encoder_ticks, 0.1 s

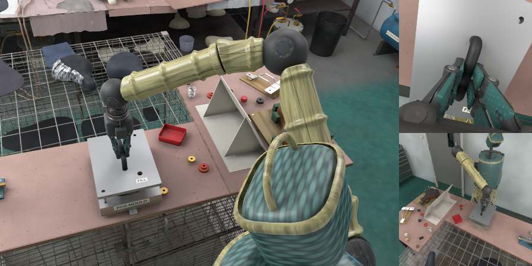R joints 133 8 50 95 -44 -63 69, 715 98 1025, 0 0 -100, -16 -99 0, 16. Torso joints 566. Base. Camera -99 324 1906, 61 -39 -69, -48 -87 7
3558,2143,2620,3124,1543,1328,2830,16,566,0,0,2048

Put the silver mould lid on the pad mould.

3557,2142,2617,3127,1542,1334,2832,0,566,0,0,2048
